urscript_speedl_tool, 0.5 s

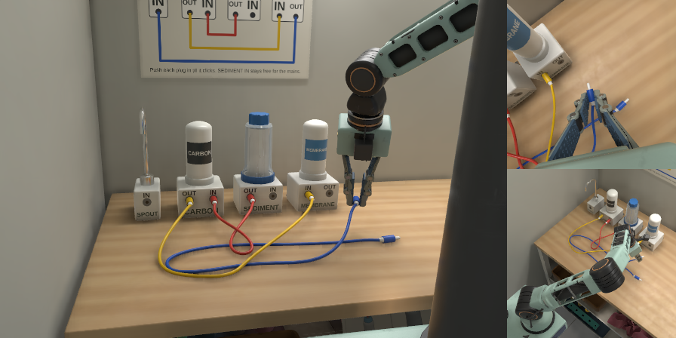R 224 298 859, 8 93 37, 98 -1 -20, 14. Camera 382, 1 27 96, 100 -2 0

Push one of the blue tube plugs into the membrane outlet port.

speedl(in_tool([0.064, -0.069, 0.071, 0.26, -0.01, -0.65]), a=5)
rq_move(255)
